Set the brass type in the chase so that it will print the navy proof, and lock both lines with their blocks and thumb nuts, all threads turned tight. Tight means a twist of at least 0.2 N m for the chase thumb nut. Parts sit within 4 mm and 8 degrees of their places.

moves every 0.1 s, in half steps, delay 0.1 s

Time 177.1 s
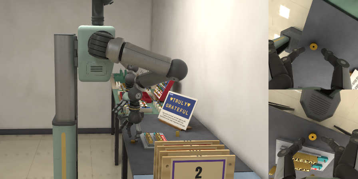C511 R502644663498600504448495585046t500468645i523602629m500531647r477601630e548545608 L494641779495600498590505544046t500532645i523398629m500469647r477398630e449526816

hold
R498508496t500504500m500496500
R498518496t500505500m500495500
R498520498t500505500m500495500
R498516498t500506500m500495500
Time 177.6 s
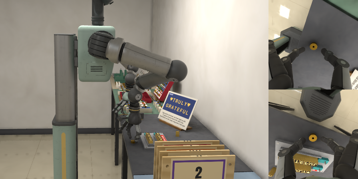C511 R502646663497600504448495585039t500471645i523602629m500527647r477601630e547548608 L495641779495600498590505544046t500532645i523398629m500469647r477398630e449526816

R500510498t500506500m500495500
R500506500t500506500m500495500
R498502500t500505500m500495500
Rt500505500m500495500
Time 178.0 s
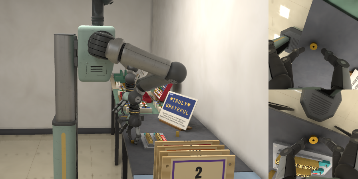C511 R502648663498600504448496585029t500476645i523602629m500522647r477601630e547548607 L495641779495600498590505544046t500532645i523398629m500469647r477398630e449526816

Rt500505500m500495500
Rt500505500m500499500
Rt500503499m500495498r500501499
R496502500502500502500t500507497i500497503m500488495r500499501
Rt500511496i500494505m500482493r500495504
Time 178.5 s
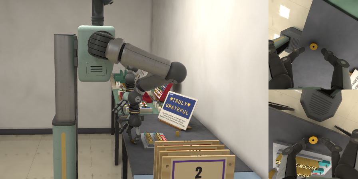C511 R502648663498600504448496585023t500479645i523602629m500519647r477601631e547548607 L495641779495600498590505544046t500532645i523398629m500469647r477398630e449526816

R498500500t500512496i500494505r500493506
R498490500i500494505r500493506
R500474500502498500500i500494505r500494505
R511456509500484500500i500493505r500495504
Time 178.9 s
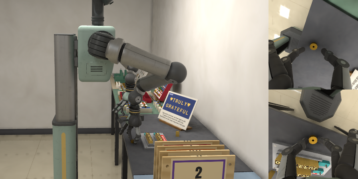C511 R502647663497600504448495585021t500479645i523596635m500518646r477595636e547548607 L495641779495600498590505544046t500532645i523398629m500469647r477398630e449526816

R529448520500466500500r500496502
R547454536500446500500
R565466547500428500500i500496502e512444529
R574480556500416500500i500496503
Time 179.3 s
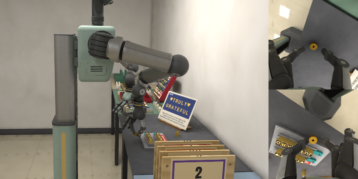C511 R508638668496600504429495570021t500479645i523589640m500518646r477587641e550539609 L494641779495600498590505544046t500532645i523398629m500469647r477398630e449526816

R580492560500410500500i500495503
R576500560500412500500
R568504551500420500500i500500499r500504497
R553504538502438500500i500500499e496480546
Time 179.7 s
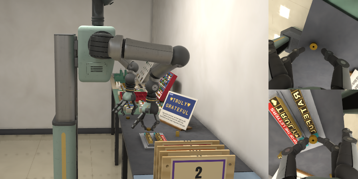C511 R527636682494600500400494506021t500479645i523584643m500518646r477584643e551529622 L495641779495600498590505544046t500532645i523398629m500469647r477398630e449526816

R536504527502456498500i500498501
R517502511502476498500i500495503
R504500502 L498498498
hold
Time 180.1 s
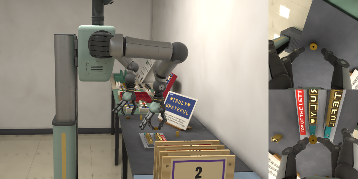C511 R534637687494600499403494478021t500479645i523582643m500518646r477583643e550527626 L495641779495600498590505544046t500532645i523398629m500469647r477398630e450526816

hold
hold
hold
R496508498500502498500
R496516496502502496500
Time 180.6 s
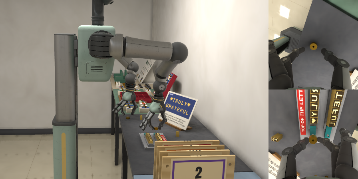C511 R534637688495600499403495478021t500479645i523579645m500518646r477583643e550527626 L495641779495600498590505544046t500532645i523398629m500469647r477398630e449526816

R498518498
R498514498
hold
R498500498
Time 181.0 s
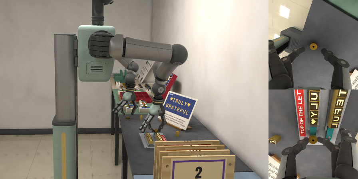C511 R534641687496600500402496479021t500479645i523579645m500518646r477583643e550530626 L495641779495600498590505544046t500532645i523398629m500469647r477398630e449526816

hold
hold
R498502498 L498508498500506500500t500497500m500503500
R498504498 L498518500500512500500t500496500m500505500
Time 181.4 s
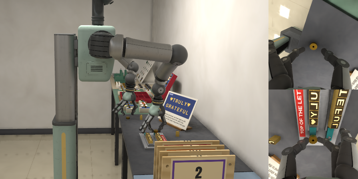C511 R534641687496600500402496479021t500479645i523579645m500518646r477583643e550530626 L495641779495600498590505544046t500532645i523398629m500469647r477398630e449526816

L498524500500510500500t500496500m500505500
L496522498t500496500m500505500
L498516498t500496500m500505500
L498508498t500496500m500505500
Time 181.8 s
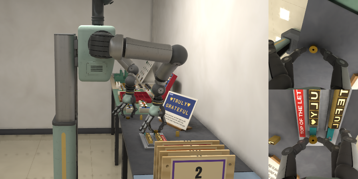C511 R534642687496600500402496479021t500479645i523579645m500518646r477583643e550530626 L494647779495600498592505538036t500528645i523398629m500475647r477398630e453527816

L498504498t500496500m500505500
Lt500496500m500505500
Lt500496500m500505500
Lt500496500m500505500
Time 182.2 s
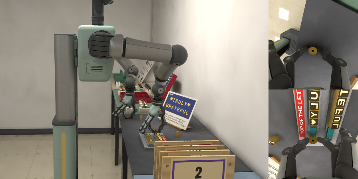C511 R534642687496600500402496479021t500479645i523579645m500518646r477583643e550530626 L495647779496600498592505539027t500525644i523398629m500480647r477398630e453527816

Lt500496500m500505500
Lm500505500
Lt500499500m500504499
L496500498t500494498i500504503m500510496r500502502
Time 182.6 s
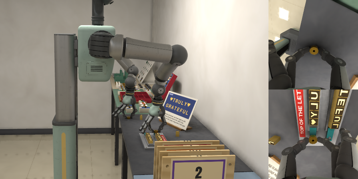C511 R534642687496600500402496479021t500479645i523579645m500518646r477583643e550530626 L495647779496600498592505539022t500523645i523398629m500484647r477398630e453527816

L496496498t500490497i500506505m500516493r500505505
L496492498t500488496i500506505m500516493r500508506
L498482498t500488496i500506505m500516493r500507506
L498472498t500488496i500506505r500506505
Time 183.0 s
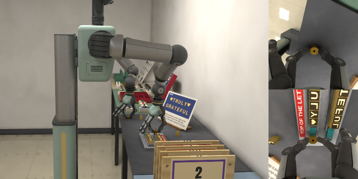C511 R534642687496600500402496479021t500479645i523579645m500518646r477583643e550530626 L494646779495600498592505539019t500522644i523403634m500485646r477404635e452527816

L498458498i500507505r500507504
L498450498i500507504
L500452498i500507504r500503502
L500462498i500507504
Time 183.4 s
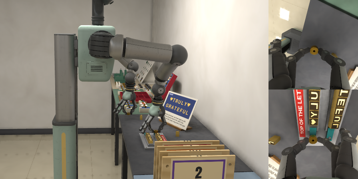C511 R534642687496600500402496479021t500479645i523579645m500518646r477583643e550530626 L494639779495600498592505539019t500522644i523411639m500485646r477413641e448525816

L500478498i500507504
L498492498
hold
Li500503501
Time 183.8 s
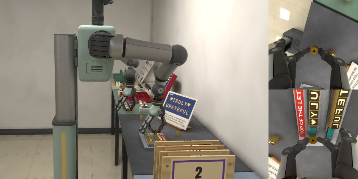C511 R534642687496600500402496479021t500479645i523579645m500518646r477583643e550530626 L495634779495600498592505539019t500522644i523419644m500485646r477414642e445525816

R498500498500504500500
R498500498500518500500
R498500498500538500500 Li500502501
R498500498500560500500
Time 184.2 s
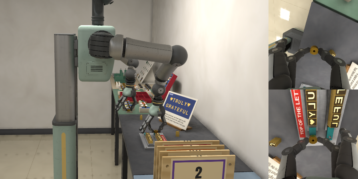C511 R534642688496600500400496493020t500480645i523579645m500518646r477583643e550532625 L494634779495600498592505539019t500522644i523421645m500485646r477413642e445525816

R498500496500576500500
R498500496500582500500e499522486
R498500496500580500500
R498500496500570500500
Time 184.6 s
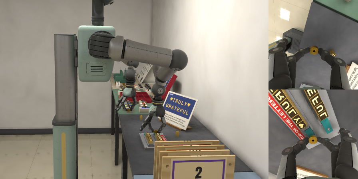C511 R534642687497600502410496543020t500480645i523579645m500517646r477583643e550536622 L494634779495600498592505539019t500522644i523423645m500485646r477413642e445525816

R498500498500552498500
R498500498500528498500
hold
hold
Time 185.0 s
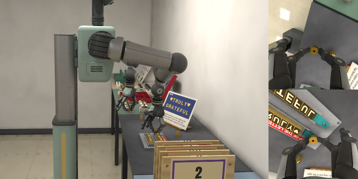C511 R534642687498600503428497570020t500480645i523579645m500517646r477583643e550539620 L494634779495600498592505539019t500522644i523423645m500485646r477413642e445525816

R500500498500500500500t500508497m500488496r500504497
R500500498500502500500t500503499m500496499r500502499
Rt500499500m500501500r500501500
R498500498502496500500
R496498500502482506500t500499500
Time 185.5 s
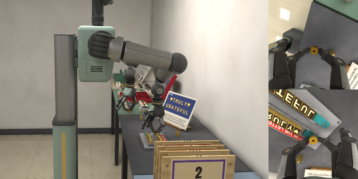C511 R534642687498600503429497570021t500480645i523579645m500519646r477584643e550539620 L494634779495600498592505539019t500522644i523423645m500485646r477413642e445525816

R494496502503466512500t500499500m500501500
R494494502507446519500t500497500i500504498m500503500r500503498
R494492502508432523500t500493500i500510494m500507500r500508495e504478506
R496490502508426525500t500490499i500516490m500510500r500513491
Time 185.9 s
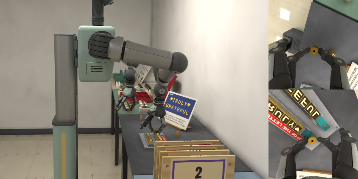C511 R533641687486599503411486544028t500475645i523581644m500521646r477585642e550537620 L495634779495600498592505539019t500522644i523423645m500485646r477413641e445525816

R498488500508426525500t500490499i500516489m500509500r500513491
R500490496506440521500t500494499i500512491r500509493
R500492494505456514500t500498500i500508494
R498496496503476508500t500501500i500505496r500505496
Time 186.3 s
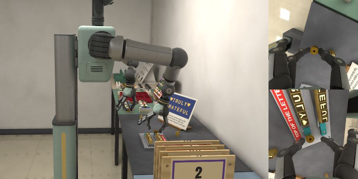C511 R533639687469595498405469496047t500466644i523598633m500530646r477599633e550533625 L494634779495600498592505539019t500522644i523423645m500485646r477413641e445525816

hold
Ri500501499
Rr500502498
R496498496
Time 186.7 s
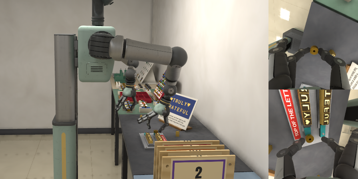C511 R533639687467594496406467490047t500467644i523602630m500531646r477601631e550533626 L494634779495600498592505539019t500522644i523423645m500485646r477413641e445525816

R487498485r500502498
R478498474r500503497
R476500472
R472500478t500503500
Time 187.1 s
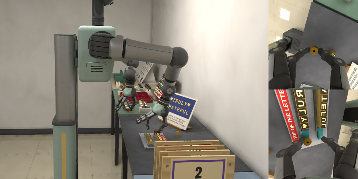C511 R530639683468595497406468490049t500464645i523602629m500531646r477601631e551533622 L495634779495600498592505539019t500522644i523423645m500485646r477413641e445525816

R469498490t500504500
R468498500t500505500
R471498512t500506500
R476498522
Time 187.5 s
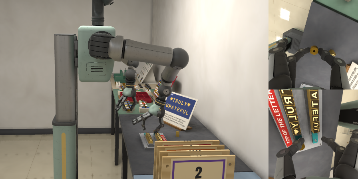C511 R524639682468594496406467491046t500467645i523602629m500531646r477601631e550534621 L494634779495600498592505539019t500522644i523423645m500485646r477413641e445525816

R484498531t500504500
R493500534
R505500533t500498500
R514500527t500496501
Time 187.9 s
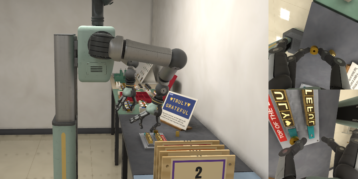C511 R522639688467594496406467490041t500472645i523602629m500531646r477601631e550535625 L494634779495600498592505539019t500522644i523423645m500485646r477413641e445525816

R519500518t500495501
R523498508t500495501
R524498496t500495500
R521498486t500498500
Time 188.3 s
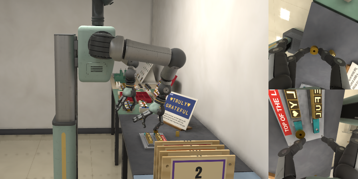C511 R527639692467594496406467490045t500468645i523602629m500531646r477601631e549534629 L494634779495600498592505539019t500522644i523423645m500485646r477413641e445525816

R520500475t500498500
R515500465
R503500460
R491500463e504492478
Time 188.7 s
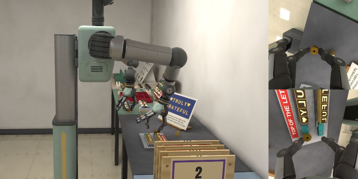C511 R531639687468595497406467490049t500464645i523602629m500531646r477601631e550534626 L495634779495600498592505539019t500522644i523423645m500485646r477413641e445525816

R480498470t500504499
R473498480t500505499
R469500490t500506499
R470500500
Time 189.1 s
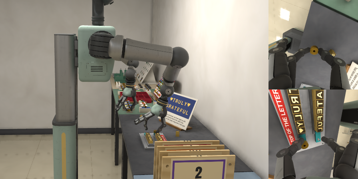C511 R527639682468595496406468490049t500465645i523602629m500531646r477601631e551533620 L494634778495600498592505539019t500522644i523423645m500485646r477413641e445525816

R471498512t500506499
R474498522
R482498531
R493498534
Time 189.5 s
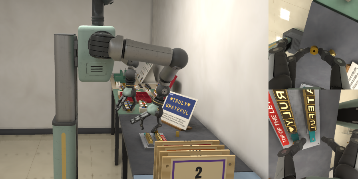C511 R522639684467594496406467491042t500471644i523602629m500531646r477601631e550534622 L494634778495600498592505539019t500522644i523423645m500485646r477413641e445525816

R504500532t500497501
R512500527t500496501
R517498517t500495501
R523498508t500495501
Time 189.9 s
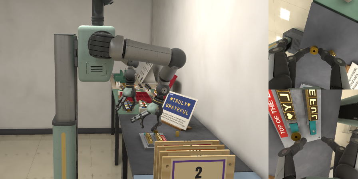C511 R524639691467594496406467490042t500471644i523602629m500531646r477601631e549535628 L494634779495600498592505539019t500522644i523423645m500485646r477413641e445525816

R524498496t500495501
R523498486t500497501
R520500475
R513500467
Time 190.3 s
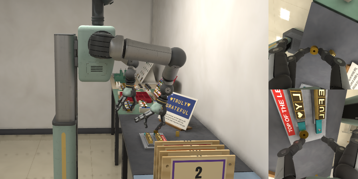C511 R530639690467594497406467490047t500466645i523602629m500531646r477601631e549533628 L494634779495600498592505539019t500522644i523423645m500485646r477413641e445525816

R503500462
R493500461
R480500468t500504499 Lt500488496m500515494
R472498478t500505499
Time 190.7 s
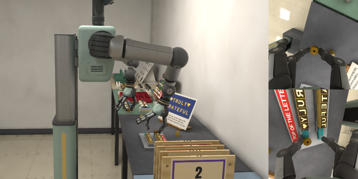C511 R530639684468595497406468490050t500463646i523602629m500531646r477601631e550533623 L495634779495600498592505539019t500522644i523423645m500485646r477413641e445525816

R471498492t500505499
R470498502t500505499
R469498512t500506499
R472498522
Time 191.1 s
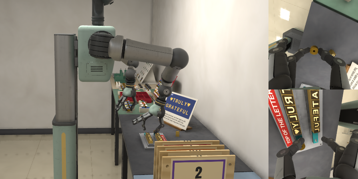C511 R524639682468595496406467491046t500467645i523602629m500531646r477601631e550534621 L495634779495600498592505539019t500522644i523423645m500485646r477413641e445525816

R482498531
R493500534
R504500532t500498501
R512500527t500497501
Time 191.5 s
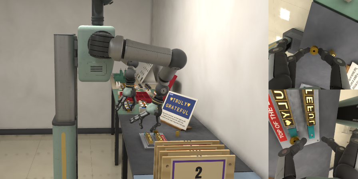C511 R522639689468595496406467490042t500472644i523602629m500531646r477601631e549535627 L494634779495600498592505539019t500522644i523423645m500485646r477413641e445525816

R517498515t500496501
R522498506
R524498496
R523498488t500498500
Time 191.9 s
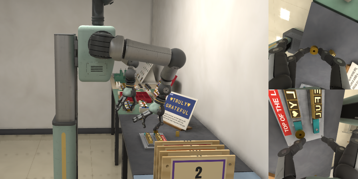C511 R527639692467594497406467490044t500469645i523602629m500531646r477601631e549535629 L494634779495600498592505539019t500522644i523423645m500485646r477413641e445525816

R518500475
R515500465t500497500e506488480
R503500460
R491500461
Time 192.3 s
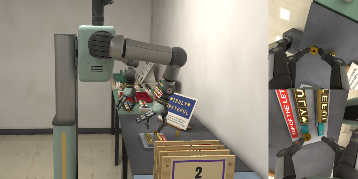C511 R531639687468595497406467490050t500464645i523602629m500531646r477601631e550532625 L495634779495600498592505539019t500522644i523423645m500485646r477413641e445525816

R480500468t500503500
R473498480t500505500
R469498492t500506500
R468500500
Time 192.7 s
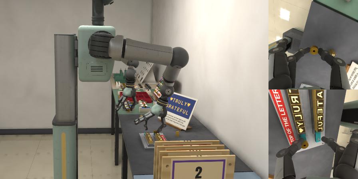C511 R527639682468595496406468490049t500464645i523602629m500531646r477601631e551533621 L495634778495600498592505539019t500522644i523423645m500485646r477413641e445525816

R469500512t500506499
R474498522t500505499
R484498531
R493498534
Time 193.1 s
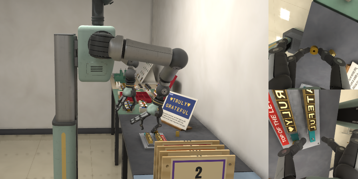C511 R522639684467594496406467491042t500471644i523602629m500531646r477601631e550534622 L494634778495600498592505539019t500522644i523423645m500485646r477413641e445525816

R502498532
R512500527t500497501
R517500517t500496501
R521498508
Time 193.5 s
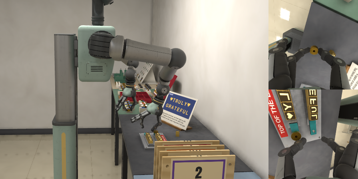C511 R524639692467594496406467490044t500470645i523602629m500531646r477601631e549535629 L494634779495600498592505539019t500522644i523423645m500485646r477413641e445525816

R524498496
R525498486
R528498476
R530498470
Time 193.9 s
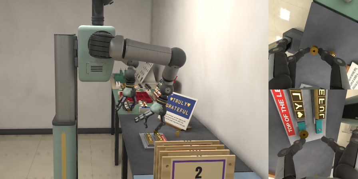C511 R530639690467594497406467490046t500468645i523602629m500531646r477601631e549533628 L494634779495600498592505539019t500522644i523423645m500485646r477413641e445525816

R518500475
hold
R498498498
hold
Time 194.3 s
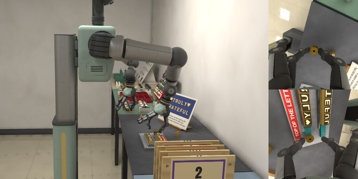C511 R533639687467594497406467490046t500467645i523602629m500531646r477601631e550533626 L495634778495600498592505539019t500522644i523423645m500485646r477413641e445525816

hold
hold
R487498485
R476498472
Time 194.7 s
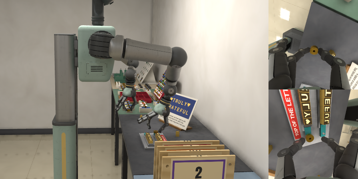C511 R532639687467594496406467490046t500467645i523602629m500531646r477601631e550533625 L494634779495600498592505539019t500522644i523423645m500485646r477413641e445525816

R472500472
R469500480
R469500490t500504499
R468498502t500505499
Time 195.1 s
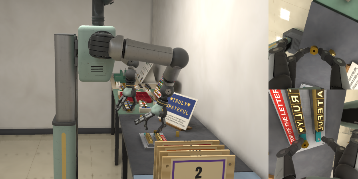C511 R527639682468595496406468491050t500464645i523602629m500531646r477601631e550534620 L495634778495600498592505539019t500522644i523423645m500485646r477413641e445525816

R469498512t500506499
R472498524t500506499
R481498533
R493500534
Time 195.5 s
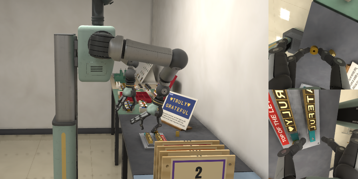C511 R522639686468595496406467491042t500471644i523602629m500531646r477601631e550535624 L494634779495600498592505539019t500522644i523423645m500485646r477413641e445525816

R504500530
R512500525t500497501
R519498516
R521498508
